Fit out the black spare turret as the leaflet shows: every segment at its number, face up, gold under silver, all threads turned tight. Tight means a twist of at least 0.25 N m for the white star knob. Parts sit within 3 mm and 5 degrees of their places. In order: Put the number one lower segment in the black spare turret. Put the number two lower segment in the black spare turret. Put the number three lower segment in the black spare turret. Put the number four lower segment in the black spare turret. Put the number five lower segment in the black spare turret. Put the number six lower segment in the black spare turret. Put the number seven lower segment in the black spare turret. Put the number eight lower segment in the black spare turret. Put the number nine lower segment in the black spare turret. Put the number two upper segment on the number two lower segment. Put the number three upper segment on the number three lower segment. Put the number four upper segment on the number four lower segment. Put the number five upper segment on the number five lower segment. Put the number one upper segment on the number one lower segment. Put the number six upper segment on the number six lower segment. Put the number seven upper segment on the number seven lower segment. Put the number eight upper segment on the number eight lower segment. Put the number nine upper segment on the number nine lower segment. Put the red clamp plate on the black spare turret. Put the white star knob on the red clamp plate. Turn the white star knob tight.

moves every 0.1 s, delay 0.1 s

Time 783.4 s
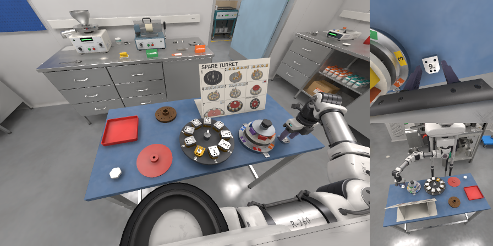C549 R628632342500600500598500518050e588575261 E491549

R500509500
R500506500500500500478
hold
hold
hold
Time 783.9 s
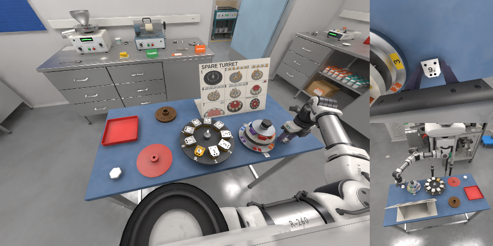C549 R628635342500600499598500518038e588577261 E491549

hold
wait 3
R500496500
R500491500501500500500
R500482500
R500473499
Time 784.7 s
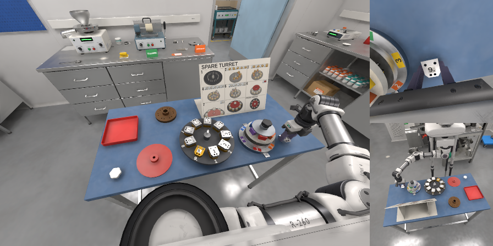C549 R628631342500600500598500518038e588575260 E491549

R500463500
R498457499
R490453498500501500500
R481452495500503500500
R466454493500506500500
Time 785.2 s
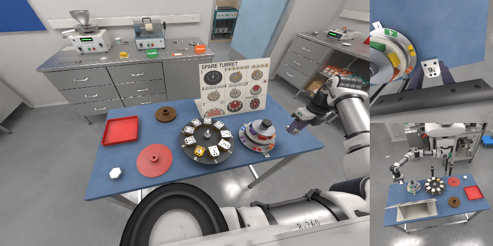C549 R624609341500600501599500516038e587563258 E491549

R454458491499508501500
R443466489499510501500e496474475
R437475487500511501500e494471473
R434485486500511501500e494478474
R433492486499511501500e495486479
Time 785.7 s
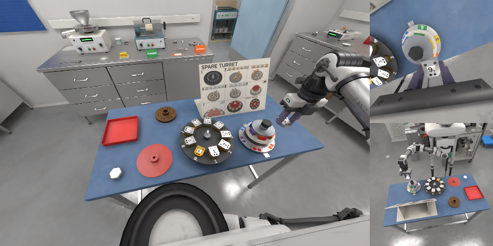C549 R595593335501600501600499498038e585551245 E491549

R433497487499512501500e496490485
R433500487500512501500
R433500486500511501500e498496494
R434501486500511501500e498496500
R434508487499511501500e498493504
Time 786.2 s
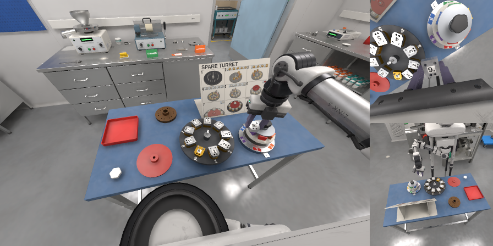C549 R560593327501600501598500478038e583546240 E491549

R433515487499512501500e498491508
R433526488500512501500
R435535488500511501500e502502523
R442538489500509501500e503506528
R452536490500508501500e501504529
